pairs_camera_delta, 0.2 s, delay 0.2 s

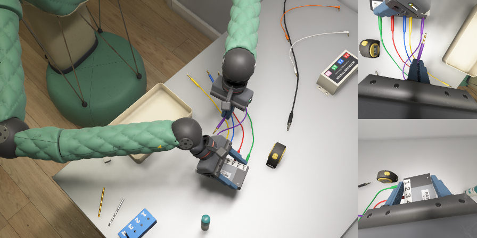R 168 157 1242, 72 56 41, -41 82 -41, 70. L 143 -15 1297, -6 61 79, -84 -46 29, 4. Camera 1289, -3 -46 -89

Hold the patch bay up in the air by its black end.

R: position x=+0 y=+0 z=+0 rotation rx=+0.1 ry=-0.1 rz=+0.0 grip=-10 | L: position x=+0 y=+28 z=+14 rotation rx=-0.6 ry=-5.2 rz=-6.9 grip=-3
